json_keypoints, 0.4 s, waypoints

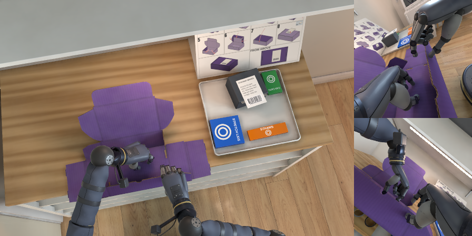R 474 17 875, 58 5 -82, 81 7 58, 18, tips 15 24 124, 15 70 125, 7 44 74, -10 40 66, -22 40 59. L 536 84 817, -15 -4 -99, -29 96 0, 14, tips 13 -27 123, 15 -68 125, 6 -43 73, -10 -41 64, -21 -40 59. Base. Camera 253 39 2115, 31 -9 -95, -25 -97 1
{"right": {"points": [405.1, 10.8, 973.2, 458.9, 15.9, 864.3, 489.8, 18.8, 886.3], "thumb": [14.9, 23.9, 124.2], "index": [15.2, 70.1, 125.3], "middle": [6.7, 43.8, 73.9], "ring": [-9.8, 40.3, 66.0], "little": [-21.5, 39.5, 59.4]}, "left": {"points": [553.8, 89.2, 935.3, 530.7, 100.4, 816.9, 540.4, 68.1, 816.8], "thumb": [13.0, -26.9, 123.4], "index": [15.0, -68.0, 124.6], "middle": [5.9, -43.3, 72.9], "ring": [-9.6, -40.7, 64.5], "little": [-20.9, -39.5, 58.6]}, "base": [0.0, 0.0, 0.000]}

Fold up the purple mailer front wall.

{"right": {"points": [432.1, 14.7, 966.7, 484.8, 13.5, 857.9, 508.9, 12.9, 873.5], "thumb": [13.9, 33.8, 122.0], "index": [15.1, 69.9, 125.3], "middle": [6.6, 43.3, 73.4], "ring": [-9.9, 40.0, 65.4], "little": [-21.3, 39.0, 58.9]}, "left": {"points": [553.1, 90.3, 922.9, 527.7, 102.0, 804.8, 538.2, 66.9, 804.7], "thumb": [15.3, -25.1, 124.3], "index": [14.7, -69.3, 124.9], "middle": [6.3, -43.3, 72.6], "ring": [-9.8, -40.7, 63.6], "little": [-20.6, -39.5, 58.8]}}
